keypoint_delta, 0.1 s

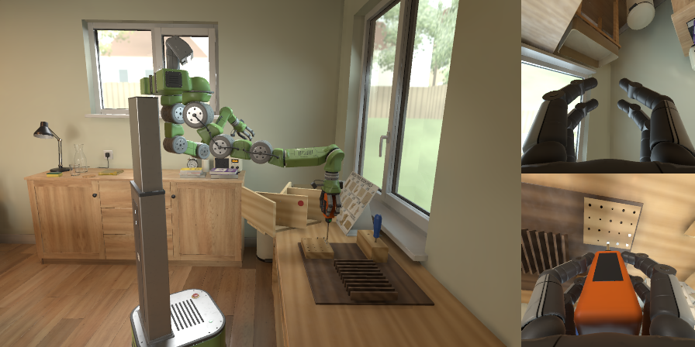R 311 433 1271, 0 100 1, -17 -1 98, 35, tips 18 -25 145, 18 25 145, -18 25 146, -18 -25 146. L -76 177 2073, 57 64 52, -67 0 74, 30, tips 18 23 147, 18 -23 146, -18 -23 146, -18 23 146. Base. Camera 1362, 0 20 98, 100 -1 0

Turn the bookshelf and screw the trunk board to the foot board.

R500500501497501514502501485t500536482i500449466m500448466r500550469 L500500500497500504503500497t500500499i500500500m500499500r500500500 B500500500
